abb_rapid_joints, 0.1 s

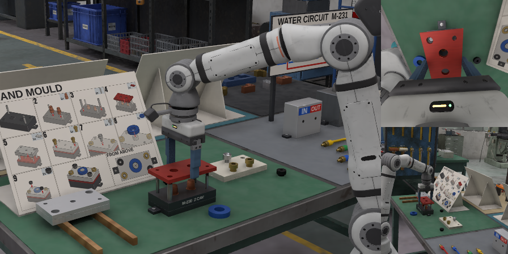R joints -28 9 102 0 68 -59, 465 214 95, 0 0 -100, 100 -6 0, 83. Torso joints 261. Base. Camera -574 1113 624, 71 -63 -30, -66 -75 1
MoveAbsJ [-27.8,8.9,102.5,0.0,68.4,-58.7], vmax, fine, tool0;
g_MoveTo 83.5;
Set_torso [261.5];
Set_base [0.0,0.0,0.0];

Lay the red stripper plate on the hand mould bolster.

MoveAbsJ [-27.8,9.5,103.8,0.0,66.6,-58.7], vmax, fine, tool0;
g_MoveTo 73.5;
Set_base [0.2,0.0,0.0];
